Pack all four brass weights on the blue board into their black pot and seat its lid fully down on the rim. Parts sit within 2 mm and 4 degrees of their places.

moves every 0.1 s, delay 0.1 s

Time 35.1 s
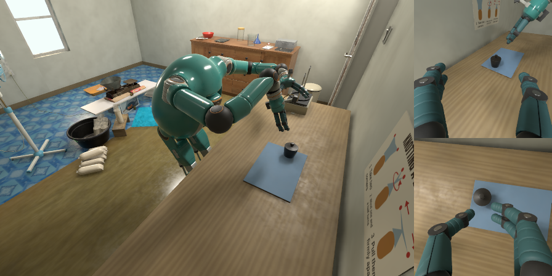C537 R587623435546588488465505407029t500476645i512522647m488522646e511588390 L619618499505529404400508498126t500575645i512426647m488426647e579619617

R490488502503500497500
R495495501
R498499500501500500500
hold
hold
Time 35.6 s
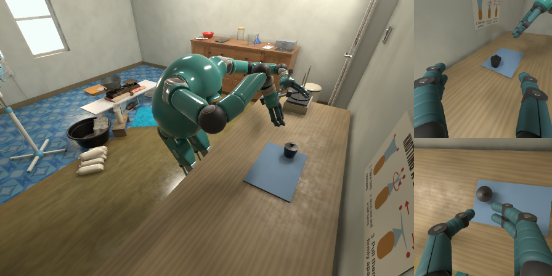C537 R582618436549587491465511407029t500477645i512522647m488522646e505586387 L619618499505529404400508498126t500575645i512426647m488426647e579619617

hold
R501500500
hold
hold
hold
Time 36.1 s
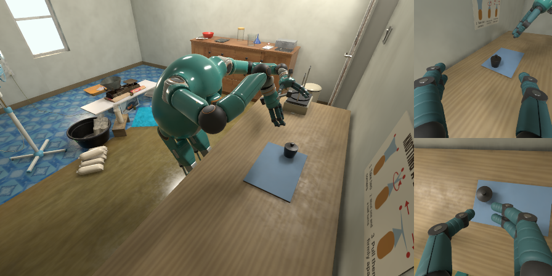C537 R582618436549587491465511407029t500477645i512522647m488522646e505586387 L619618499505529404400508498126t500575645i512426647m488426647e579619617

hold
hold
hold
hold
hold
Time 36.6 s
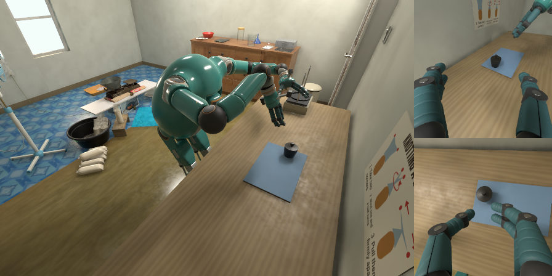C537 R582618436549587491465511407029t500477645i512522647m488522646e505586387 L619618499505529404400508498126t500575645i512426647m488426647e579619617

done
